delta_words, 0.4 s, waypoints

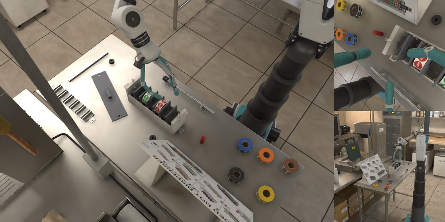R 18 805 526, 45 80 -40, -57 60 57, 68, tips 0 -41 199, 35 20 199, -34 20 199. Base. Camera 998, 1 88 48, 100 -1 0

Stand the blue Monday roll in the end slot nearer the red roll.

R right 145 near 64 tipaway 18 cw 7 tipleft 15 open 10t500496500i505502501m494503500 B500500500
